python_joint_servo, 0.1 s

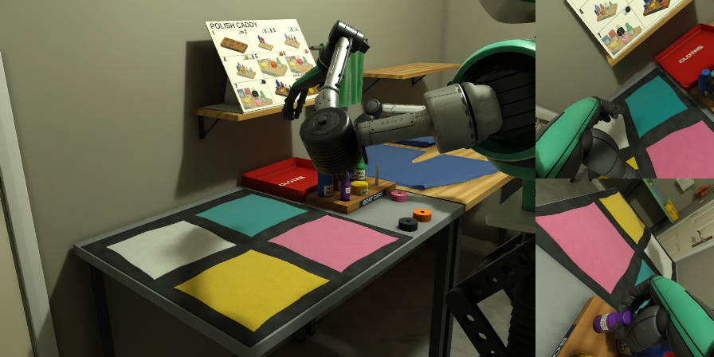R joints 61 36 -58 69 93 -68 -74, 577 -157 905, 18 0 -98, 2 100 0, 15, tips 15 32 124, 21 61 125, 4 62 125, -13 56 122, -28 59 110. L joints 73 30 -50 107 45 -104 53, 522 85 1136, 0 0 -100, -100 0 0, 96, tips 15 12 123, 21 -106 124, 4 -106 125, -12 -107 122, -28 -104 102. Torso joints 310. Base. Camera -217 1057 1365, 65 -70 -30, -74 -67 -3
right.servo_j([1.065, 0.637, -1.006, 1.201, 1.630, -1.183, -1.288])
right.gripper.move(0.015)
right.move_thumb(0.015, 0.032, 0.124)
right.move_index(0.021, 0.061, 0.125)
right.move_middle(0.004, 0.062, 0.125)
right.move_ring(-0.013, 0.056, 0.122)
right.move_little(-0.028, 0.059, 0.110)
left.servo_j([1.282, 0.520, -0.870, 1.860, 0.778, -1.809, 0.928])
left.gripper.move(0.096)
left.move_thumb(0.015, 0.012, 0.123)
left.move_index(0.021, -0.106, 0.124)
left.move_middle(0.004, -0.106, 0.125)
left.move_ring(-0.012, -0.107, 0.122)
left.move_little(-0.028, -0.104, 0.102)
torso.move(0.310)
base.move(0.000, 0.000, 0.000)

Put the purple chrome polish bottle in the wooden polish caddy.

right.servo_j([1.064, 0.632, -1.007, 1.196, 1.628, -1.181, -1.291])
right.gripper.move(0.000)
right.move_thumb(0.017, 0.047, 0.120)
right.move_index(0.021, 0.053, 0.123)
right.move_middle(0.004, 0.056, 0.122)
right.move_ring(-0.013, 0.057, 0.122)
